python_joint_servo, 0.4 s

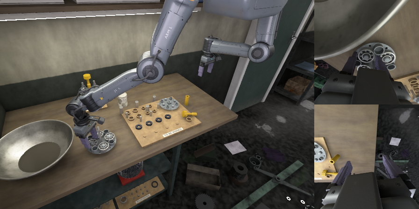R joints -19 -2 -5 108 69 -87 -65, 274 -281 1001, 0 0 -100, 0 -100 0, 94. L joints 8 12 49 49 0 -70 -16, 278 569 865, -9 -6 -99, 57 -82 0, 55. Torso joints 739. Base. Camera -345 695 1519, 60 -53 -60, -63 -77 4
right.servo_j([-0.332, -0.028, -0.089, 1.878, 1.205, -1.512, -1.129])
right.gripper.move(0.094)
left.servo_j([0.139, 0.209, 0.861, 0.858, 0.008, -1.215, -0.281])
left.gripper.move(0.055)
torso.move(0.739)
base.move(0.000, 0.000, 0.000)

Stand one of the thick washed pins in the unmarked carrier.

left.servo_j([0.158, 0.140, 0.739, 1.003, 0.070, -1.304, -0.225])
left.gripper.move(0.039)
